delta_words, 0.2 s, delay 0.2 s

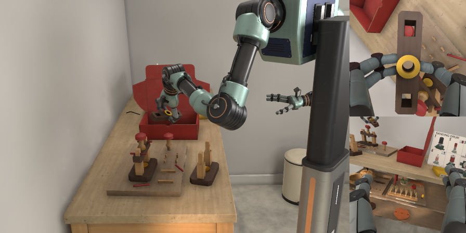R 488 589 1698, -100 7 -7, -8 -24 97, 126, tips 0 -75 146, 12 74 147, -12 74 147. L -57 503 1362, -17 88 45, 55 46 -70, 30, tips 0 25 129, 12 -23 130, -12 -23 130. Base. Camera 727, -2 35 94, 100 5 0

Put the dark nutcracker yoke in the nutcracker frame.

R left 1 away 1 tipaway 0 L right 72 down 29 near 75 tipnear 8 ccw 19 tipright 26 close 15t500488495i500510496m500509497 B500500500
